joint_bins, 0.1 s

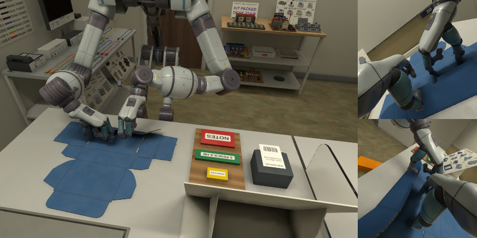R joints 57 17 -23 92 60 -94 -56, 697 -60 22, 1 0 -100, 3 100 1, 51, tips 19 9 153, 20 107 155, 8 54 90. L joints 57 33 -53 119 3 -81 59, 672 59 38, 21 0 -98, -98 1 -21, 26, tips 23 -26 132, 25 -90 135, 8 -55 93. Torso joints 433. Base. Camera 1353 363 681, -79 -11 -61, -16 99 3

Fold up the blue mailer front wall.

128 128 128 128 128 128 128 69 128 128 128 128 128 128 128 128 127 128 128 128 128 128 128 128 55 128 128 128 128 128 128 128 128 128 128 128 128 128
